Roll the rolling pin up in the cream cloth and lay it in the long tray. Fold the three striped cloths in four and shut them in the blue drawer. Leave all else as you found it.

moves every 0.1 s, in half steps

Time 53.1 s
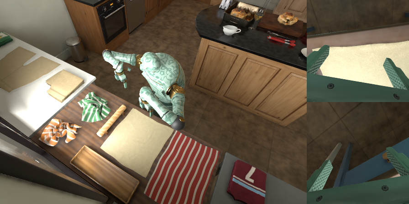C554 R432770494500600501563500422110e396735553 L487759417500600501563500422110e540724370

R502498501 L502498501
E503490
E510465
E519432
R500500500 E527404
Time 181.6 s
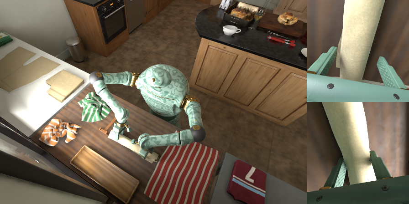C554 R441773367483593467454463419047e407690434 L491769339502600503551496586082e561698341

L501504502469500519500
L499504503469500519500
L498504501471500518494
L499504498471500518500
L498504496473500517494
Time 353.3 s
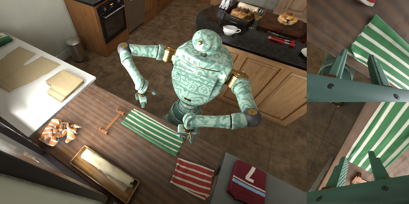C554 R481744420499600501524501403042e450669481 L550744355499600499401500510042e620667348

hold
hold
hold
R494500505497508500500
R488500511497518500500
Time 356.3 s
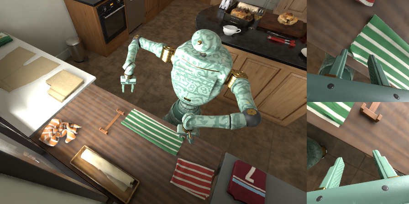C554 R451746452488595471403482483059e471691539 L550744354500600499401500510042e619667348

R479510530486532494500
R477510531487532495500e541532530
R479510533487532495504e544532530
R480510532486532494500
R480512534486532494500
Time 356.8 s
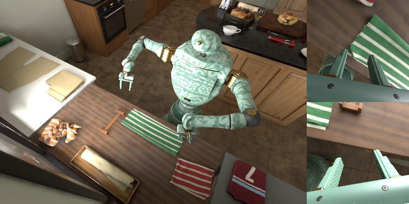C554 R445749459483592464402487512063e482698547 L550744355500600499401500510042e619667348

R478514536486532494500
R478514536486534494500
R479512533487534495500e540534512
R480512532487530495503e539532510
R485510525489524497500e532522509
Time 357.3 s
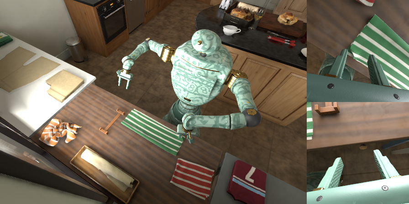C554 R439752468477588459409496542063e493706552 L550744355500600499401500510042e619667348

R489506518493516498500e521514505
R495502510
R498500504500502500500
hold
hold
hold
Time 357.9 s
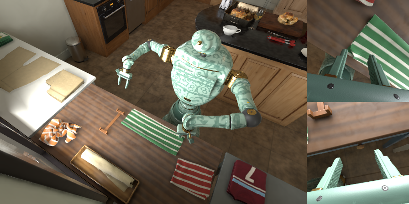C554 R437754472474587457414500551066e496707552 L550744355500600499401500510042e619667348

hold
R500500500e497490503
R500504500e490472507 L500498500
R500510500e484460509 Le501504499
R500518500e484460506 Le504506496
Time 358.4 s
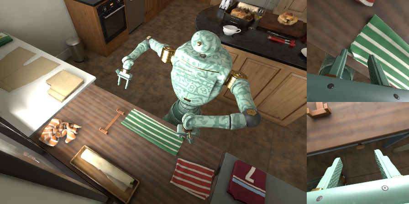C554 R437756472474587457414500551066e494702553 L550744355500600499401500510042e619668347

R501522499e486466502 L500496500e502508496
R500526500e486474499 Le503512494
R500530500e487482495 Le505514493
R500534500e489488494 Le503516492
R500538500e489492491 Le503518492
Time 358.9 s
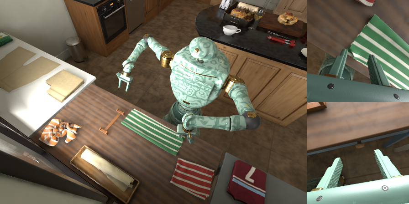C554 R437764471474587457414500551066e490696553 L550743355500600499401500510042e620671346

R500538500e488492490 Le503514492
R501542501e487492485 Le503516494
R500544500e488496484 Le502518493
R500542500e491504484 Le503522492
R500538500e491504484 Le502520493
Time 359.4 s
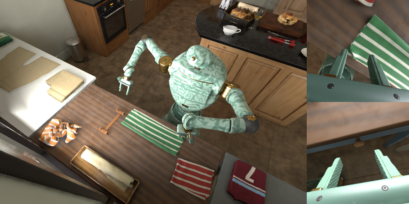C554 R437775471474587458414500552066e487695549 L550743355500600499401500510042e621676344

R501536501e491502484 Le502516493
R503534500e492504483 L500500500e502518493
R500532500e495504483 Le502518493
R500530500e497504481 Le502520493
R500524500e499502482 Le502520493
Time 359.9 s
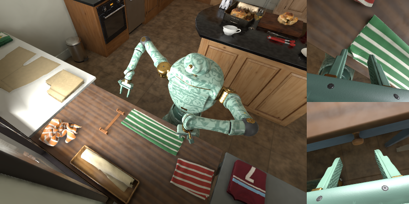C554 R437785471474587457414500552066e485696544 L550744354500600499401500510042e621681342

R501520501e498498483 L501500501e500516494
R501516501e495494486 L501502501e499512496
R500508500e492490488
Re492488491
R501502501500498500500
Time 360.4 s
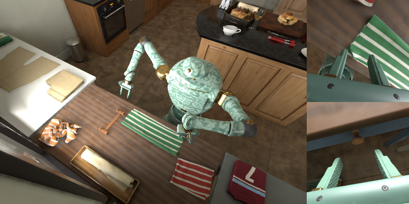C554 R437787471474587457414500552066e484694541 L550743355500600499401500510042e622684341

hold
hold
hold
R495510494499500501497
R489522488
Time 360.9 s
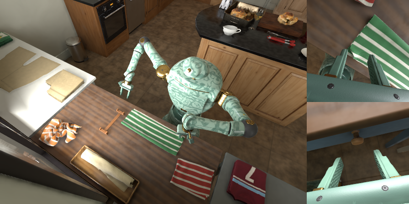C554 R437789471474586457414500551063e483694540 L550744355500600499401500510042e621684341

R485532481497502503500 L500500500
R481538476497502503496
R481540474497500503500
R480540472497500503495
R480538469
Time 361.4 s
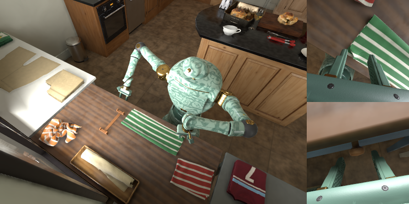C554 R432799464472585454414500551054e475705538 L550744355500600499401500510042e621684341

R482534471
R487526477
R491516484
R495508494
R499502499
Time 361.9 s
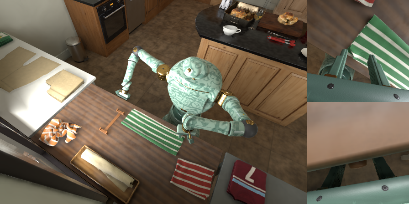C554 R429805459472585455414500551054e469711533 L550744355500600499401500510042e621684341

hold
hold
R501498501500500500488
hold
hold
R500500500
